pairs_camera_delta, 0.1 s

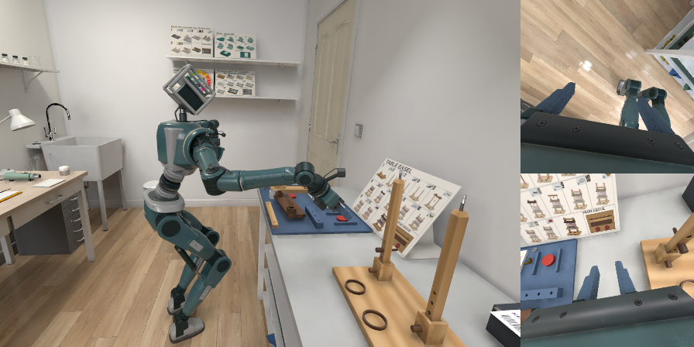R 283 135 865, 70 64 32, 18 27 -94, 30. L -319 -128 1788, -3 96 27, 54 25 -80, 110. Base. Camera 514, 3 -96 -28

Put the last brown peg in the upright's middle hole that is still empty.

R: position x=+0 y=+0 z=+0 | L: position x=+0 y=+0 z=+0 | base forward=-11 left=+28 turn_left=+1.9
